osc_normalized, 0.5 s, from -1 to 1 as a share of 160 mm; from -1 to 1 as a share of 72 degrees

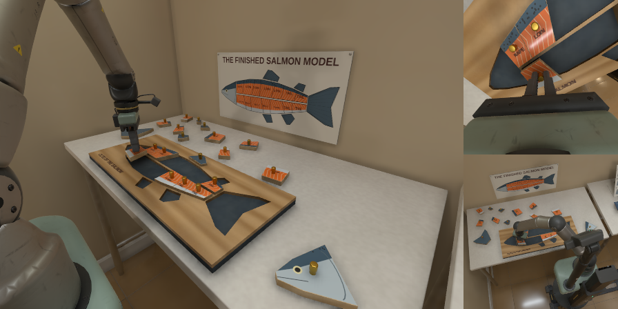R 383 421 886, 0 0 -100, -49 -87 0, 12. Base. Camera 108 -300 1172, 64 64 -42, 70 -71 -2

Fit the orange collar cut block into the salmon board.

[-0.006, -0.001, -0.026, 0.000, 0.000, 0.000, 1.00, 0.000, 0.000, 0.000]
